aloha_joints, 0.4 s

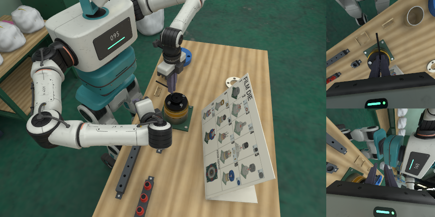R joints 93 38 -94 74 -30 111 -14, 369 -150 233, -75 43 -50, -44 25 86, 26. L joints 112 21 -102 106 -71 82 79, 392 47 163, 0 1 -100, 4 100 1, 5. Torso joints 387. Base. Camera 734 -472 824, -37 49 -79, 82 58 -3
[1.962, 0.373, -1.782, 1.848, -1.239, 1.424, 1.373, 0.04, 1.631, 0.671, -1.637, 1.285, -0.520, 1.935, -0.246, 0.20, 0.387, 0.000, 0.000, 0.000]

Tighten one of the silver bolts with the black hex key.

[1.888, 0.392, -1.702, 1.852, -1.297, 1.484, 0.466, 0.00, 1.631, 0.672, -1.637, 1.284, -0.520, 1.936, -0.246, 0.20, 0.387, 0.000, 0.000, 0.000]
